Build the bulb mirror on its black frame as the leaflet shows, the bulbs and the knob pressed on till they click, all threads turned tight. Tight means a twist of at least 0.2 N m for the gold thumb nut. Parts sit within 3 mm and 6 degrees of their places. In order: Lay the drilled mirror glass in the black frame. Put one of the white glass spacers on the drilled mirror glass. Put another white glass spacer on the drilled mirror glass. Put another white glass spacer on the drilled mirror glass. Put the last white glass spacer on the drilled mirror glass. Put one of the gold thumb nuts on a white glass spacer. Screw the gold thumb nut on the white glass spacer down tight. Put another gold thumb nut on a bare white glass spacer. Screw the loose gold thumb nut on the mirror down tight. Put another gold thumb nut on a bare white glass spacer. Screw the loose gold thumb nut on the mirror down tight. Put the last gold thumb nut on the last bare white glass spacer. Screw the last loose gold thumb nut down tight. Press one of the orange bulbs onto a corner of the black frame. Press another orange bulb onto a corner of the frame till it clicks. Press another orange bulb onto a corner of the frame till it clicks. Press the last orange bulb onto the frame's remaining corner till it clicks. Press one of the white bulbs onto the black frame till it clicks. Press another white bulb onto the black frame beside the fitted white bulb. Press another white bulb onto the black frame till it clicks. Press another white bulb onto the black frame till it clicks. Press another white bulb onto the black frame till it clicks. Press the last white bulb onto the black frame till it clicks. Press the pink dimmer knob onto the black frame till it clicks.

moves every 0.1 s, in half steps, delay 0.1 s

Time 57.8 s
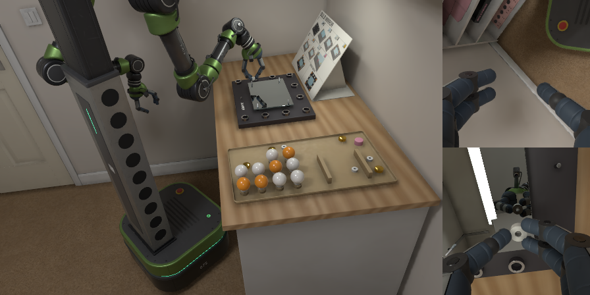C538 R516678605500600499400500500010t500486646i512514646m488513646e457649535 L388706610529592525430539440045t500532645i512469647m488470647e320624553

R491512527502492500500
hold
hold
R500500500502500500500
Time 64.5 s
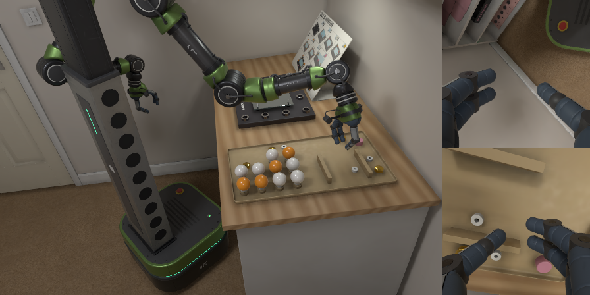C538 R585684467499600502467498594022t500480646i512519647m488519647e498635500 L388706609529592526430539440045t500532645i512469647m488470647e320624553

R526546441498516498500
R513534470
hold
hold
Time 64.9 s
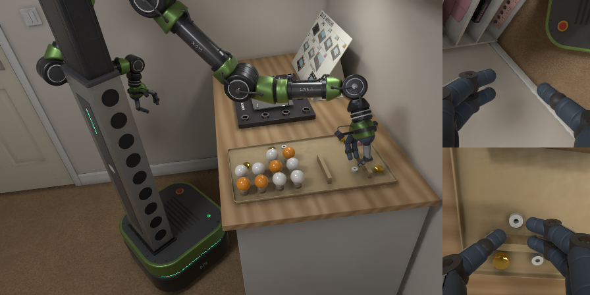C538 R590691457499600501475499597022t500480646i512519647m488519647e502630497 L388706609529592526430539440045t500532645i512469647m488470647e321624552

R500500500
hold
hold
R496516502
R492532503498500500500
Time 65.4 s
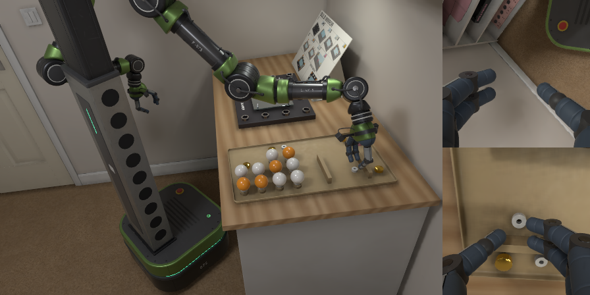C538 R590692457500600501476499597022t500480646i512519647m488519647e503630496 L388706609529592526430539440045t500532645i512469647m488470647e320624552

R492540503
R494538503
R496526500
hold
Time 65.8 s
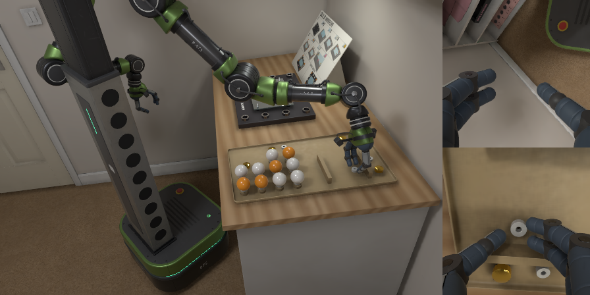C538 R590697457500600500476500597022t500480646i512519647m488519647e503630497 L388706609529592526430539440045t500532645i512469647m488470647e320624552

R498504500
Rt500505500i500495500m500495500
Rt500506500i500494500m500494500
hold
